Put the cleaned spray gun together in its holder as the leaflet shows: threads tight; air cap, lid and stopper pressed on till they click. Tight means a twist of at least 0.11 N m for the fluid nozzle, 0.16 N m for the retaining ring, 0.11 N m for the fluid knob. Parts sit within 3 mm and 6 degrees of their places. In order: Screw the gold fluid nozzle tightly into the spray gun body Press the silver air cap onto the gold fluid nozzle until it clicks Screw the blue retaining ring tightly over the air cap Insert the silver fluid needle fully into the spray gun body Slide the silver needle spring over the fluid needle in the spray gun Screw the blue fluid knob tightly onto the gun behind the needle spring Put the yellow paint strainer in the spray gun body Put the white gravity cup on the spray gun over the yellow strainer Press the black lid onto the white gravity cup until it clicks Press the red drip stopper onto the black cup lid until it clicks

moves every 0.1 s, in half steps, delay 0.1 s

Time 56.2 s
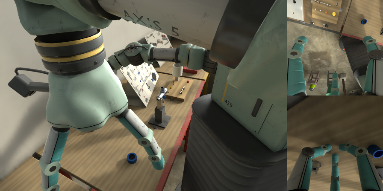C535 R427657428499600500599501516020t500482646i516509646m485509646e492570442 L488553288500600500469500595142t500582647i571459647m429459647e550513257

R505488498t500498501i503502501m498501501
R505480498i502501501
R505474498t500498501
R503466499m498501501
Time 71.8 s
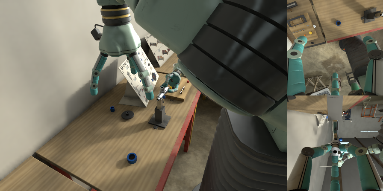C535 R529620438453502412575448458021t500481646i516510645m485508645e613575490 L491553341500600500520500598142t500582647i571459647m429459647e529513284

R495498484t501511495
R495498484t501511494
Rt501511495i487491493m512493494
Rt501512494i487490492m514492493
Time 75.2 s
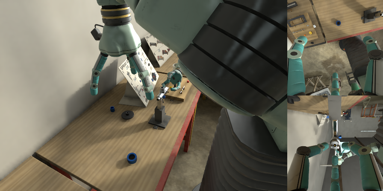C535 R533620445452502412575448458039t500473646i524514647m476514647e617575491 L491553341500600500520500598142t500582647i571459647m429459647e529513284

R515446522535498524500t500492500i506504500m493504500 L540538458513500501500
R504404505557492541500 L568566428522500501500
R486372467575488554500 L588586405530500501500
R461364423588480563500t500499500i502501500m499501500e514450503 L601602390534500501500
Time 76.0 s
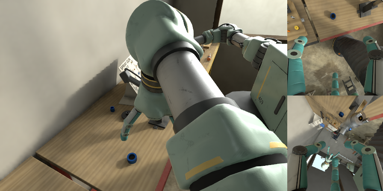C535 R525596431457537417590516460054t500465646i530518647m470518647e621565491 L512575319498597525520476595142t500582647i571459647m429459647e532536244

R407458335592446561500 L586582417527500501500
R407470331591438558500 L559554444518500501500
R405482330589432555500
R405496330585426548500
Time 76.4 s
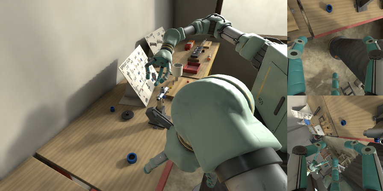C535 R511590407464561430584553503055t500465646i530518647m470518647e597550486 L524588307497593538521464591142t500582647i571459647m429459647e547552223

R404512331584422543500e302396333 L506502497501500498500
R407532335581416539500e312418312
R411552340578410533500e327446294
R422582353574406528500
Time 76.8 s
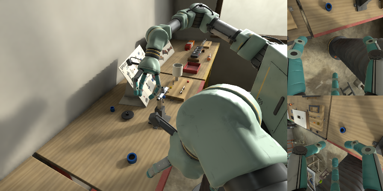C535 R497593383473581448559557557055t500465646i530518647m470518647e568534464 L525589307498592539520463590142t500582647i571459647m429459647e550554221

R433612370571402521500
R448642397567398515500
R460662425564394509500
R470676444561392502500
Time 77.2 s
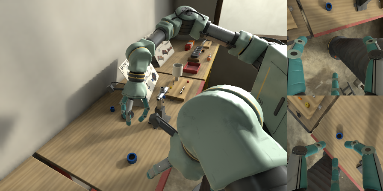C535 R487610365485594469514533593055t500465646i530518647m470518647e546534434 L525589306498592539520463590142t500582647i571459647m429459647e550554221

R479678456557392497500
R486660467548404493500
R494630478537420491500
R500584488525446493500
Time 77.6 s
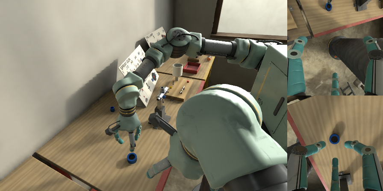C535 R483636358497600492463506593055t500465646i530518647m470518647e536549409 L525589306498592539520463590142t500582647i571459647m429459647e550554221

R502544497
hold
R503504502
R503500502500498500500
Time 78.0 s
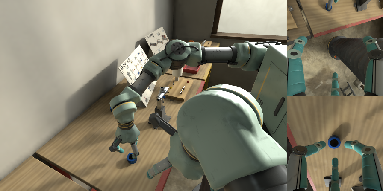C535 R483644358500600500447500585055t500465646i530518647m470518647e534557399 L525589306498592539520463590142t500582647i571459647m429459647e550554221

hold
hold
hold
hold
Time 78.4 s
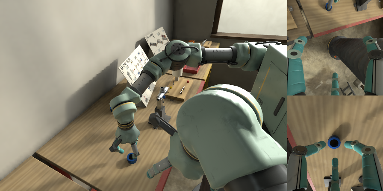C535 R483645358500600500447500585055t500465646i530518647m470518647e534558399 L525589306498592539520463590142t500582647i571459647m429459647e550554221

hold
R504496505
R505496507 L505496503
R504498509
hold
L504496505
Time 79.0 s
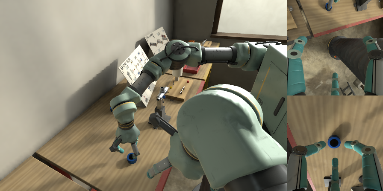C535 R483645358500600500447500585055t500465646i530518647m470518647e534557400 L525589306498592539520463590142t500582647i571459647m429459647e550554221

hold
hold
L503496502
hold
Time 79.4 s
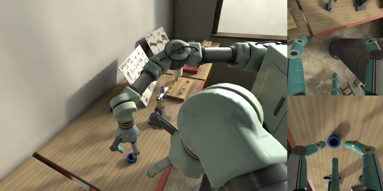C535 R483645358500600500447500585055t500465646i530518647m470518647e534558400 L525589307498592539520463590142t500582647i571459647m429459647e550553221

R505508498
R507524495e496534491
R507536492e497544489
R507540492
R505540496
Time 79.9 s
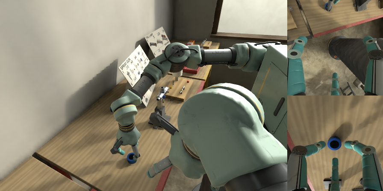C535 R484648358500600500447500585055t500465646i530518647m470518647e534560400 L525588307498592539520463590142t500582647i571459647m429459647e550554221

R505540498
R504538500
R504532500
R503524502
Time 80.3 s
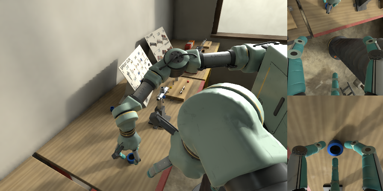C535 R484655357500600500447500585055t500465646i530518647m470518647e534565399 L525588307498592539520463590142t500582647i571459647m429459647e550553221

hold
hold
hold
hold
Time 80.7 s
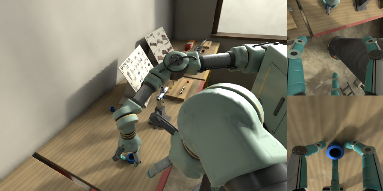C535 R484657357500600500447500585055t500465646i530518647m470518647e534568398 L525588307498592539520463590142t500582647i571459647m429459647e550553221

Rt500501500i498499500m502499500
Rt500505500i496497500m505497500
Ri496497500
Rt500505500i495497500m505497500
Rt500505500i496498500
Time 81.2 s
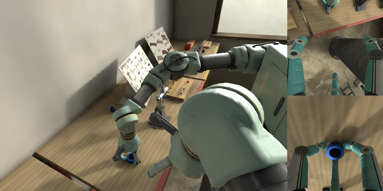C535 R484657357500600500447500585045t500469646i527515647m474515647e534568398 L525588307498592539520463590142t500582647i571459647m429459647e550553221

Rt500504499i495497498m505497498
Rt500508497i489494495m511493495
Rt500509496i487493494m513492494
Rt500509497m513493495
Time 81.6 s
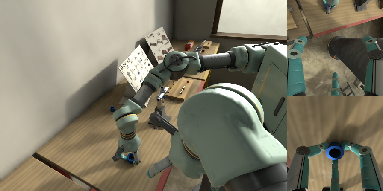C535 R484657357500600500447500585038t500473646i523513646m477513646e534568398 L525588307498592539520463590142t500582647i571459647m429459647e550553221

R503494502t500511496i486492494m514492494
R503490502i485492494m515491494
R503484502
R504476500i486492494
R504468500i487492495m514492494
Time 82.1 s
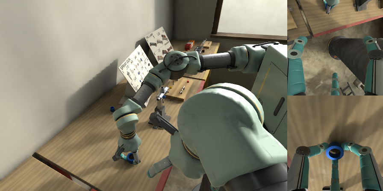C535 R484657357500600500447500585037t500473646i523513645m477513646e534567398 L525588307498592539520463590142t500582647i571459647m429459647e550553221

R504462500
R503466502
hold
Rt500510497i488493495m513492495
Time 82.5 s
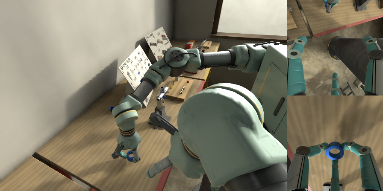C535 R484652357500600500447500585037t500473646i523513646m478513646e534564399 L525588307498592539520463590142t500582647i571459647m429459647e550553221

Rm512493495
hold
Rt500509497i489494496m511493495
Rt500508497i490494496m510493496
R500480516m510494496
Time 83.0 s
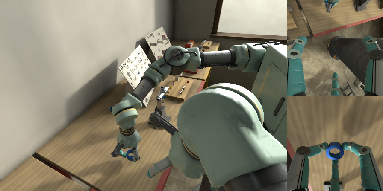C535 R484651357500600500447500585037t500473646i523513646m478513646e534563399 L525588307498592539520463590142t500582647i571459647m429459647e550553221

R498458536
R492426567m509494496
R489398593
R489378613
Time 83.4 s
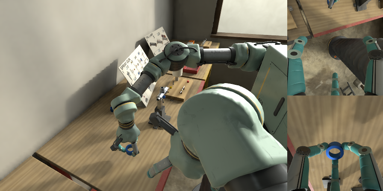C535 R483645362500600500447500585038t500473646i523513646m477513646e534560402 L525588306498592539520462590142t500582647i571459647m429459647e550553221

R489368625i491495497
R498368634494506503500
R508372640482514508500
R524386649467524514500
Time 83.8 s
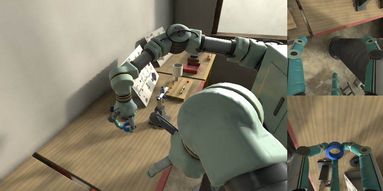C535 R481627380499600499447500585038t500473646i524513646m477513646e537547416 L525588307498592539520462590142t500582647i571459647m429459647e550553221

R542400657451534518500
R563420662440540521500
R582438663431544521500
R598458661427544519500e685560717
